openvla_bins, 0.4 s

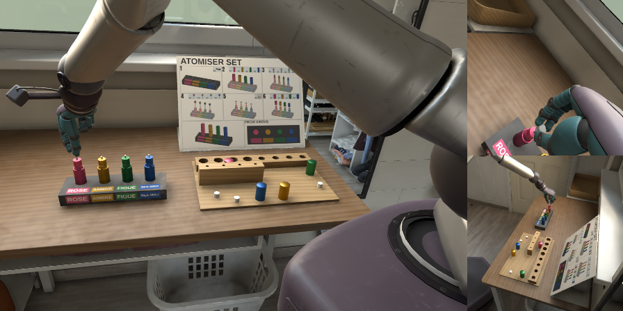R -361 -16 729, -10 85 51, -59 -46 66, 5, tips 16 37 124, 24 57 125, 6 57 125, -10 43 56, -22 42 51. Camera 479, 7 -88 -47

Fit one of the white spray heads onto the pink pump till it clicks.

128 128 128 128 128 128 0 127 130 127 128 127 128 128 127 127 128 128 128 128 128 128
